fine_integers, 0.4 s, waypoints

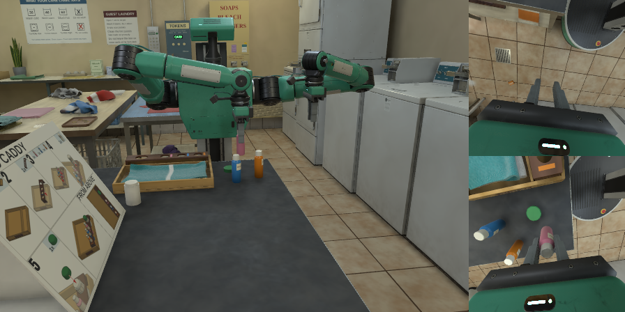R 454 66 111, -2 0 -100, -100 1 2, 29. L 400 347 163, -1 0 -100, -100 3 1, 26. Base. Camera 1691 -96 443, -95 11 -30, 12 99 -2
45398,6642,11135,22007,-22277,-183,2854,40002,34741,16337,21891,-22492,-105,2631,0,0,0

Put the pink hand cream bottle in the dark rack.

43976,-8099,14618,21989,-22253,-169,0,40008,34722,16346,21893,-22494,-106,2631,3,-2,0
